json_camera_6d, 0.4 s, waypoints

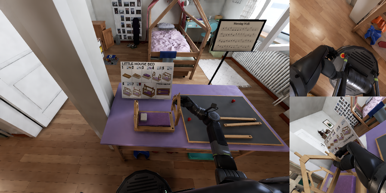R 196 31 674, -100 -5 1, 5 -75 65, 16, tips 16 35 125, 22 62 128, 4 70 125, -13 57 121, -28 73 109. L -267 669 643, 76 42 50, 62 -24 -75, 60, tips 15 -9 124, 21 -84 126, 4 -84 125, -12 -85 122, -28 -87 109. Base. Head -8 46. Camera 1437, 0 -69 -73
{"right": {"position": [0.196, 0.031, 0.674], "rotation": [0.026, -0.654, -0.756, 0.048, -0.755, 0.654], "gripper": 0.016, "thumb": [0.016, 0.035, 0.125], "index": [0.022, 0.062, 0.128], "middle": [0.004, 0.070, 0.125], "ring": [-0.013, 0.057, 0.121], "little": [-0.028, 0.073, 0.109]}, "left": {"position": [-0.267, 0.669, 0.643], "rotation": [0.192, -0.878, 0.439, 0.621, -0.238, -0.747], "gripper": 0.060, "thumb": [0.015, -0.009, 0.124], "index": [0.021, -0.084, 0.126], "middle": [0.004, -0.084, 0.125], "ring": [-0.012, -0.085, 0.122], "little": [-0.028, -0.087, 0.109]}, "base": [0.000, 0.000, 0.000], "head": [-0.139, 0.802]}

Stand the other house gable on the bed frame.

{"right": {"position": [0.196, 0.050, 0.694], "rotation": [0.050, -0.582, -0.812, 0.076, -0.808, 0.584], "gripper": 0.001, "thumb": [0.017, 0.051, 0.119], "index": [0.022, 0.052, 0.126], "middle": [0.004, 0.070, 0.125], "ring": [-0.013, 0.053, 0.119], "little": [-0.027, 0.072, 0.109]}, "left": {"position": [-0.267, 0.669, 0.643], "rotation": [0.191, -0.878, 0.439, 0.620, -0.239, -0.747], "gripper": 0.060, "thumb": [0.015, -0.009, 0.124], "index": [0.021, -0.084, 0.126], "middle": [0.004, -0.084, 0.125], "ring": [-0.012, -0.085, 0.122], "little": [-0.028, -0.087, 0.109]}, "base": [0.000, 0.000, 0.000], "head": [-0.139, 0.802]}
